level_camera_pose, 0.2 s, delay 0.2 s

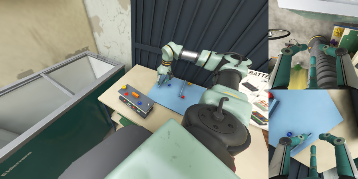R 206 464 517, 0 100 0, -97 0 26, 37, tips 0 -27 146, 23 13 146, -23 13 146. L -485 326 13, 0 100 -1, -5 1 100, 39, tips 0 28 147, 24 -14 147, -24 -14 147. Base. Head -37 47. Camera 1391, 0 73 68, 100 0 0
R552616379500600500403500526037t500500500i500500500m500500500 L379582253500600499495501600039t500500500i500500500m500500500 B500500500 E500500

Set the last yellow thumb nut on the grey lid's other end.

R581621386500600501403500525037t500501500i499500500 E501500
